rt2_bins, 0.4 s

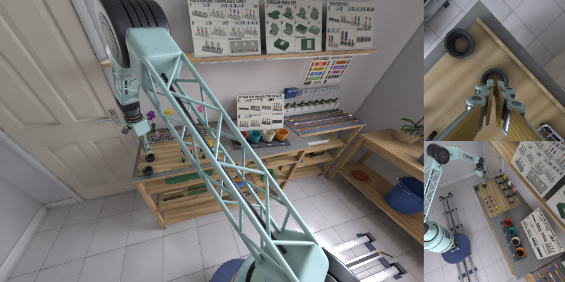R 813 441 95, 0 0 -100, 79 61 0, 4. Camera 62 189 744, 74 -18 -65, -24 -97 0

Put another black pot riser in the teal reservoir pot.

0 128 129 114 128 128 128 245
